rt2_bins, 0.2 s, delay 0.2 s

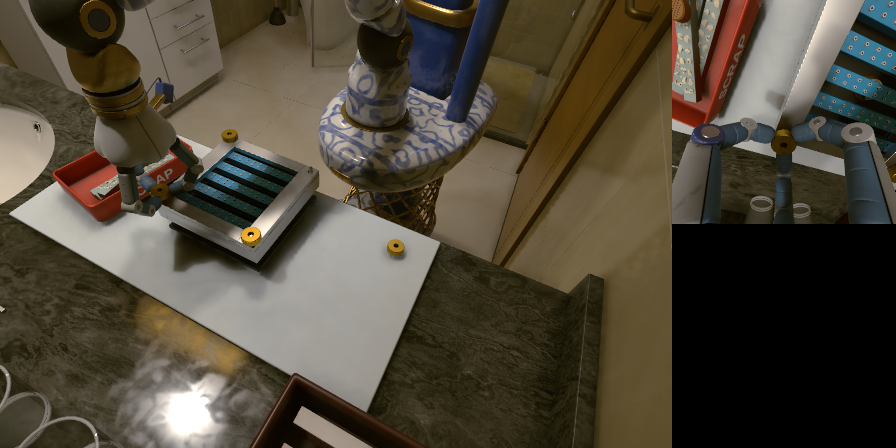R 587 -7 80, 1 0 -100, -4 100 0, 21, tips 0 -19 132, 17 8 133, -15 9 132. Camera 722 415 481, -51 -39 -77, -65 76 4

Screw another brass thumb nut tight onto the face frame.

0 129 128 127 130 129 38 245 128 128 128 128 129 128 127 128 129
